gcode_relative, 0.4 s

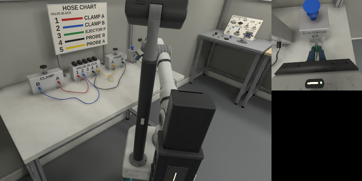R 832 227 910, 36 40 -84, 76 -65 1, 12. Base. Camera -629 168 1513, 84 3 -54, 8 -99 7

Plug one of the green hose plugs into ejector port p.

G91 G1 X4.8 Y6.5 Z-0.3 A0.5 B0.1 C-0.5 S0.5
